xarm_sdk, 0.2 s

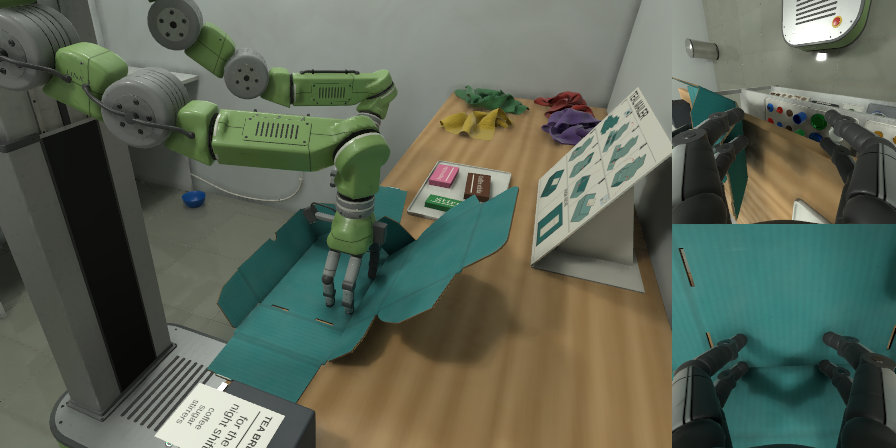R 572 -32 817, 0 0 -100, 3 100 0, 84, tips 18 -49 147, 18 51 146, -18 50 146, -18 -53 146. L 444 275 838, -3 -62 -78, 0 78 -62, 89, tips 19 53 146, 18 -52 146, -18 -52 147, -18 53 147. Base. Camera 783 -632 1317, -32 80 -51, 92 39 2
right.set_servo_cartesian([571.8, -31.8, 817.1, 179.9, 0.1, 178.2])
right.set_gripper_position(566)
right.move_thumb(18.4, -48.6, 146.9)
right.move_index(18.4, 51.4, 146.3)
right.move_middle(-18.4, 50.3, 146.3)
right.move_ring(-18.4, -52.7, 146.2)
left.set_servo_cartesian([443.6, 275.4, 837.6, -141.3, -1.5, 178.8])
left.set_gripper_position(602)
left.move_thumb(18.6, 53.0, 146.4)
left.move_index(18.4, -52.3, 146.2)
left.move_middle(-18.4, -52.1, 146.9)
left.move_ring(-18.4, 53.1, 146.9)
base.move(0.0, 0.0, 0.0)

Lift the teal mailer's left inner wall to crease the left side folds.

right.set_servo_cartesian([570.1, -32.4, 812.8, 180.1, -0.1, 178.2])
right.set_gripper_position(530)
right.move_thumb(18.4, -47.7, 147.0)
right.move_index(18.4, 47.8, 147.0)
right.move_middle(-18.4, 46.8, 147.1)
right.move_ring(-18.4, -47.2, 146.8)
left.set_servo_cartesian([446.5, 247.7, 866.9, -143.6, -4.5, 178.4])
left.set_gripper_position(604)
left.move_thumb(18.6, 53.4, 146.3)
left.move_index(18.4, -52.7, 146.2)
left.move_middle(-18.4, -54.9, 146.7)
left.move_ring(-18.4, 53.5, 146.7)
base.move(0.0, -0.1, 0.0)
